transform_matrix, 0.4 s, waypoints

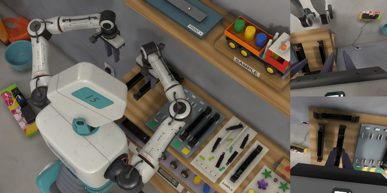R 475 73 76, 1 0 -100, -1 -100 0, 23. L 439 277 131, 0 0 -100, -2 100 0, 36. Base. Camera -254 -656 1734, 35 37 -86, 70 -71 -2
right matrix: 1.000 -0.007 0.006 0.475 -0.007 -1.000 0.002 0.073 0.006 -0.002 -1.000 0.076; gripper: 0.023
left matrix: -1.000 -0.018 -0.001 0.439 -0.018 1.000 -0.001 0.277 0.001 -0.001 -1.000 0.131; gripper: 0.036
base: 0.000 0.000 0.000

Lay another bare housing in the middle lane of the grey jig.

right matrix: 1.000 0.019 -0.002 0.481 0.019 -1.000 0.000 -0.087 -0.002 0.000 -1.000 0.078; gripper: 0.017
left matrix: -1.000 -0.018 -0.001 0.439 -0.018 1.000 0.000 0.276 0.001 0.000 -1.000 0.131
